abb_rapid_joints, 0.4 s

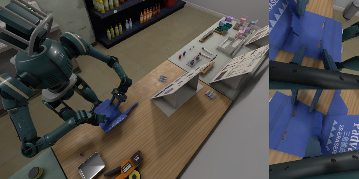R joints 44 34 -53 112 -121 76 -49, 453 -48 47, 25 48 -84, 89 23 39, 0. L joints 35 30 -38 95 -94 86 -65, 423 67 18, -19 -69 -70, -96 27 0, 46. Torso joints 392. Base. Camera 792 -231 866, -29 49 -82, 87 50 -2
T_ROB_R: MoveAbsJ [44.4,33.7,-52.8,112.0,-121.3,76.4,-48.9], vmax, fine, tool0;
T_ROB_R: g_MoveTo 0.0;
T_ROB_L: MoveAbsJ [34.7,30.1,-38.2,94.8,-93.5,86.0,-65.1], vmax, fine, tool0;
T_ROB_L: g_MoveTo 46.4;
Set_torso [392.5];
Set_base [0.0,0.0,0.0];

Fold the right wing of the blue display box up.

T_ROB_R: MoveAbsJ [49.9,38.0,-52.3,111.8,-105.8,89.6,-56.6], vmax, fine, tool0;
T_ROB_R: g_MoveTo 0.2;
T_ROB_L: MoveAbsJ [34.4,29.9,-38.9,94.1,-94.6,85.9,-65.4], vmax, fine, tool0;
